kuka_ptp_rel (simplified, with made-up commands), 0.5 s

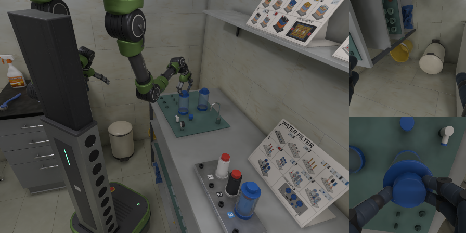R joints -2 15 90 -19 -70 -151, 621 -238 187, 0 0 -100, -90 44 0, 35, tips 0 -26 145, 12 26 146, -12 26 146. L joints 6 -32 144 -23 -109 -64, 301 256 236, 40 -17 -90, -51 78 -37, 126, tips 0 75 145, 12 -74 147, -12 -74 147. Torso joints 828. Base. Camera -602 -806 883, 74 38 -56, 48 -88 4

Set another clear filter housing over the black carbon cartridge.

R: PTP_REL {A1 7.56, A2 -6.27, A3 17.83, A4 -1.35, A5 -11.60, A6 -0.54}
R: GRIP(18.9)
R: SET_middle({middle_x 0.0, middle_y 0.7, middle_z 1.2})
